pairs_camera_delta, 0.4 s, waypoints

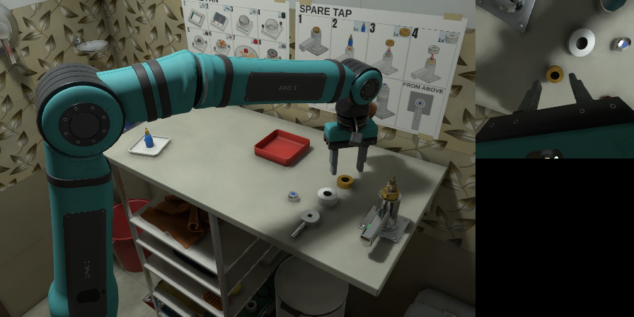R 266 22 957, 7 82 56, -99 11 -4, 55. Camera 629, -7 -82 -56

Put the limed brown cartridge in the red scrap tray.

position x=+12 y=-45 z=-90 rotation rx=+1.1 ry=+12.7 rz=+8.8 grip=-19
